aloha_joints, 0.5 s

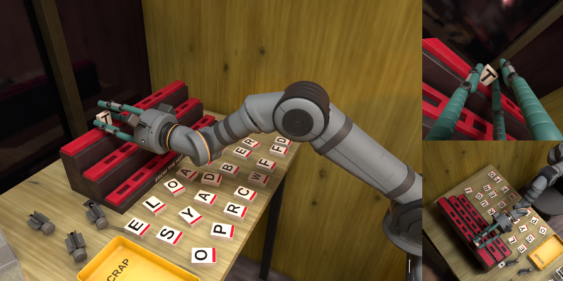R joints -40 32 51 81 23 -50 97, 915 159 180, 100 1 1, -1 -2 100, 43. Torso joints 576. Base. Camera 323 637 571, 41 -72 -55, -87 -50 0
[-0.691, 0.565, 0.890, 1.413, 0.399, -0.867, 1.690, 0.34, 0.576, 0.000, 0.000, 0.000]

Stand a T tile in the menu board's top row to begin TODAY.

[-0.694, 0.568, 0.888, 1.420, 0.399, -0.873, 1.694, 0.39, 0.576, 0.000, 0.000, 0.000]
